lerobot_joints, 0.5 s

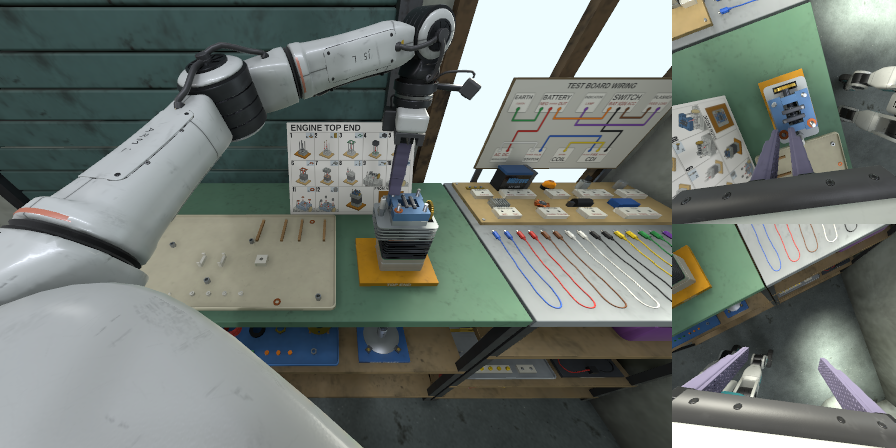R joints -27 129 46 102 -54 93 -142, 405 -302 299, 0 0 -100, 0 -100 0, 128. L joints 105 24 -90 63 -80 102 -26, 568 177 235, 0 0 -100, -91 -41 0, 17. Torso joints 390. Base. Head 34 42. Camera 140 47 506, 62 42 -67, 56 -83 0
{"right_j1.pos": -27.5, "right_j2.pos": 129.2, "right_j3.pos": 45.8, "right_j4.pos": 102.4, "right_j5.pos": -54.1, "right_j6.pos": 92.7, "right_j7.pos": -142.3, "right_grip.pos": 100, "left_j1.pos": 105.1, "left_j2.pos": 24.3, "left_j3.pos": -90.2, "left_j4.pos": 63.0, "left_j5.pos": -80.0, "left_j6.pos": 101.6, "left_j7.pos": -26.1, "left_grip.pos": 13, "t1.pos": 389.7, "forward.pos": 0.0, "left.pos": 0.0, "turn_left.pos": 0.0, "pan.pos": 34.0, "tilt.pos": 41.9}

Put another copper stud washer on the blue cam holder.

{"right_j1.pos": -27.5, "right_j2.pos": 129.3, "right_j3.pos": 45.8, "right_j4.pos": 102.4, "right_j5.pos": -54.1, "right_j6.pos": 92.7, "right_j7.pos": -142.3, "right_grip.pos": 100, "left_j1.pos": 104.3, "left_j2.pos": 24.8, "left_j3.pos": -90.5, "left_j4.pos": 64.1, "left_j5.pos": -80.5, "left_j6.pos": 100.6, "left_j7.pos": -25.6, "left_grip.pos": 0, "t1.pos": 389.7, "forward.pos": 0.1, "left.pos": 0.1, "turn_left.pos": 0.0, "pan.pos": 34.0, "tilt.pos": 41.9}
